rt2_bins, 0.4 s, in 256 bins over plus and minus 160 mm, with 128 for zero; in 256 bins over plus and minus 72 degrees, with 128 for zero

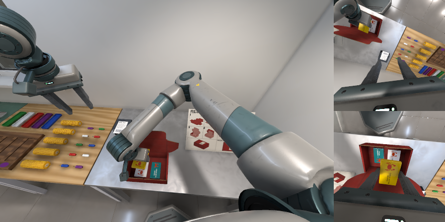R 418 49 181, 25 -11 -96, 38 92 -1, 70. L 530 219 482, 26 4 -97, -18 98 -1, 60. Base. Camera 136 -19 779, 69 -18 -70, -26 -97 0

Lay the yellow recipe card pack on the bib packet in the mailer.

0 133 135 111 128 127 131 122 128 128 128 128 128 128 136 128 128 128
